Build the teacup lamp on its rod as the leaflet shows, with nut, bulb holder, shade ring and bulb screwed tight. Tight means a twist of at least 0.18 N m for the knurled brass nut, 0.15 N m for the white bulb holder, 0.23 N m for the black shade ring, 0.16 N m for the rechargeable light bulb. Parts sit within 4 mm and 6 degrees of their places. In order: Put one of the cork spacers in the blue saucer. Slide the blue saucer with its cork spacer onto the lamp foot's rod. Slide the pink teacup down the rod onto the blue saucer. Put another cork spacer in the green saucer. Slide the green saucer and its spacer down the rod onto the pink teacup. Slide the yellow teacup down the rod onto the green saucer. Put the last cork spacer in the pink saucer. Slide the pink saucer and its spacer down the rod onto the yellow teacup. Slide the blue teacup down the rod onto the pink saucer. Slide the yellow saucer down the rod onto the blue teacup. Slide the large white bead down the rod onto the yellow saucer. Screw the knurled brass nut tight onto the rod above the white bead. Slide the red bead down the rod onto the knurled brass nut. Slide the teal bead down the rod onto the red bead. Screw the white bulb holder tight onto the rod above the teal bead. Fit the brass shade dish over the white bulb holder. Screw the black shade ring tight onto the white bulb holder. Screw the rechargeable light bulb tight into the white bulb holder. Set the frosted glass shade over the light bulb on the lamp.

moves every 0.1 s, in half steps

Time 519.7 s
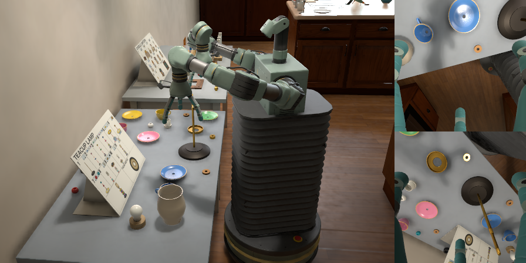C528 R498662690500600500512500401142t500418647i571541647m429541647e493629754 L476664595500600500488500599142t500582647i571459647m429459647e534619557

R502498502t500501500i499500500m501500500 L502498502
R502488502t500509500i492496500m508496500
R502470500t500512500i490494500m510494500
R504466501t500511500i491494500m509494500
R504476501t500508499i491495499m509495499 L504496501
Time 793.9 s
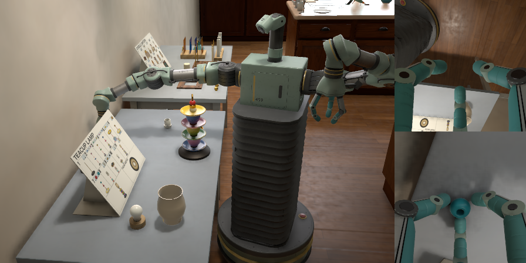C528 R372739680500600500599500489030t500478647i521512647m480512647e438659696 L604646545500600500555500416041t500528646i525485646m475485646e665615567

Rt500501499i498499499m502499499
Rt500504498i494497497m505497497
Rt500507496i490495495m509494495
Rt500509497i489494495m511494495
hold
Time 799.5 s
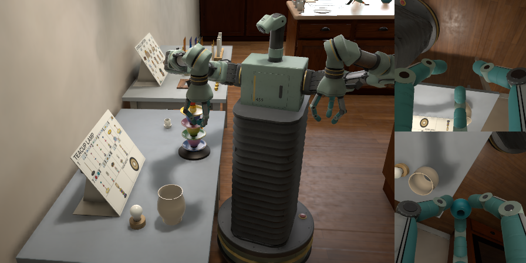C528 R494654558500600500599500489025t500481646i518510646m482511645e472616621 L604646545500600500555500416041t500528646i525485646m475485646e665615567

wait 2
R498500504
Rm510495497
hold
R498498504
hold
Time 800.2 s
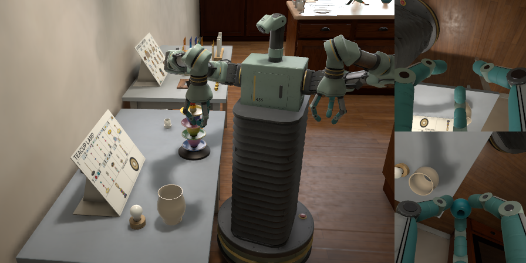C528 R494654558500600500599500489025t500481646i518510646m482511646e471617621 L604646545500600500555500416041t500528646i525485646m475485646e665615567

hold
B498500497
B491501487
B480503472
B470505457
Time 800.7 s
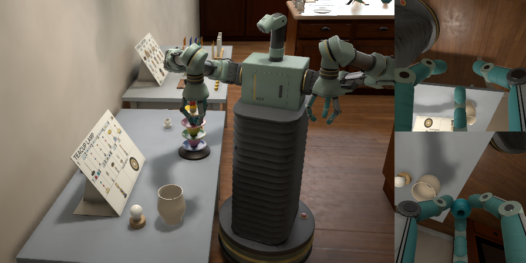C528 R490655567500600501599500483025t500481646i518510646m482511646e471617629 L600647547500600501550501413041t500528646i525485646m475485646e663615568

B462506445
B456507436
B452508430
B450509427
B450510427
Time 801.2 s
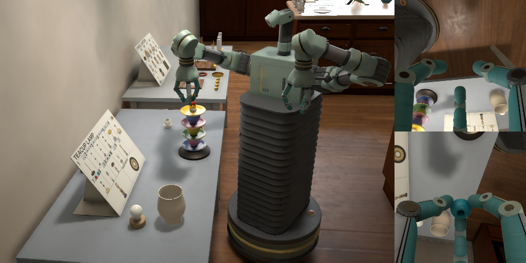C528 R482654615500600500591500459025t500481646i518510646m482511646e478617676 L583646569500600500527500404041t500528646i525485646m475485646e650615571

B453509430
B458508438
B464506448
B472504460
Ri491495497m510494495 B483502474
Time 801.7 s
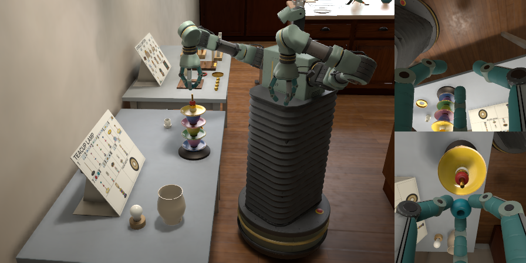C528 R484653652500600500582500442025t500481646i518510646m482511646e494617715 L575646587500600500507500400041t500528646i525485646m475485646e639615576

B493501489
hold
hold
hold
hold
